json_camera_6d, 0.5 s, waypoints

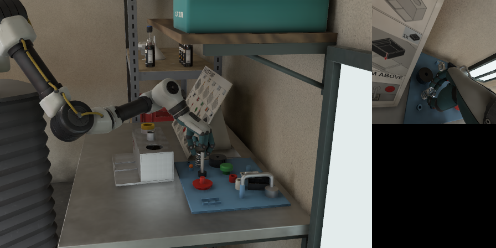R 44 90 1282, 0 96 29, 96 8 -26, 22, tips 15 28 125, 24 65 126, 6 65 126, -10 41 66, -21 39 60. Base. Camera 517, 0 -96 -29
{"arm": {"position": [0.044, 0.090, 1.282], "rotation": [0.271, -0.276, 0.922, 0.963, 0.079, -0.260], "gripper": 0.022, "thumb": [0.015, 0.028, 0.125], "index": [0.024, 0.065, 0.126], "middle": [0.006, 0.065, 0.126], "ring": [-0.010, 0.041, 0.066], "little": [-0.021, 0.039, 0.060]}, "base": [0.000, 0.000, 0.000]}

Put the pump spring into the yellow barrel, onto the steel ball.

{"arm": {"position": [0.041, 0.070, 1.279], "rotation": [0.259, -0.277, 0.925, 0.966, 0.076, -0.247], "gripper": 0.005, "thumb": [0.016, 0.038, 0.122], "index": [0.023, 0.063, 0.125], "middle": [0.006, 0.061, 0.124], "ring": [-0.010, 0.041, 0.061], "little": [-0.020, 0.039, 0.056]}, "base": [0.000, 0.000, 0.000]}
